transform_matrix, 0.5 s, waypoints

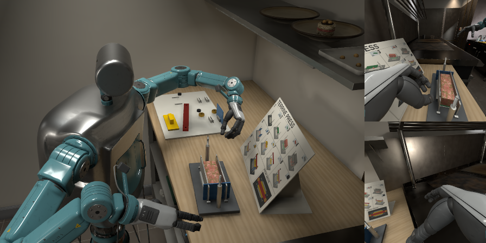R 420 -302 270, 20 74 -64, 97 -26 0, 96, tips 15 -12 123, 24 105 124, 6 106 125. L 441 272 169, -38 -53 -76, -80 60 -2, 16, tips 15 -31 124, 24 -62 125, 6 -62 125. Base. Camera 616 -894 893, -26 83 -50, 96 29 0
right matrix: 0.163 0.966 0.198 0.420 0.624 -0.257 0.738 -0.302 0.764 0.003 -0.645 0.270; gripper: 0.096; thumb: 0.015 -0.012 0.123; index: 0.024 0.105 0.124; middle: 0.006 0.106 0.125
left matrix: -0.467 -0.798 -0.379 0.441 -0.594 0.602 -0.534 0.272 0.655 -0.024 -0.756 0.169; gripper: 0.016; thumb: 0.015 -0.031 0.124; index: 0.024 -0.062 0.125; middle: 0.006 -0.062 0.125
base: 0.000 0.000 0.000

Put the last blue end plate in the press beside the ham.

right matrix: 0.164 0.966 0.199 0.420 0.624 -0.257 0.737 -0.302 0.764 0.003 -0.646 0.270
left matrix: -0.083 -0.995 -0.054 0.391 -0.756 0.098 -0.647 0.468 0.649 -0.013 -0.761 0.174
